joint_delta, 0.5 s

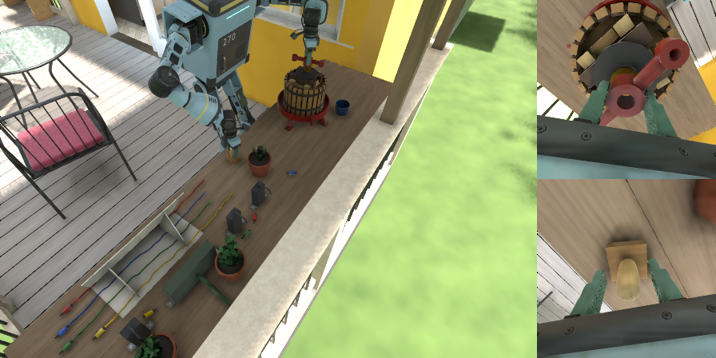R joints 93 65 -124 104 -107 49 -24, 361 -395 57, 0 1 -100, 94 -34 0, 56. L joints 103 30 -83 100 -89 97 -70, 457 117 348, 0 0 -100, -64 77 0, 46. Torso joints 493. Base. Camera 1121 -1160 1168, -36 51 -78, 82 58 0

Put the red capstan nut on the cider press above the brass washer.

R501500501499501500498456 L494495503490495503217516 B500500500
